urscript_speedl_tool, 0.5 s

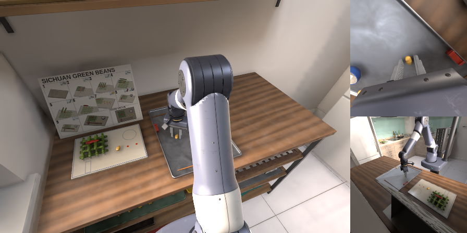R 8 648 535, 1 100 -1, -96 1 28, 29. Base. Camera 674, 0 70 72, 100 0 0

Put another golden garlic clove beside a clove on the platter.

speedl(in_tool([0.000, 0.000, 0.010, 0.00, 0.00, -0.02]), a=5)
rq_move(201)
set_base([0.000, 0.000, 0.000])
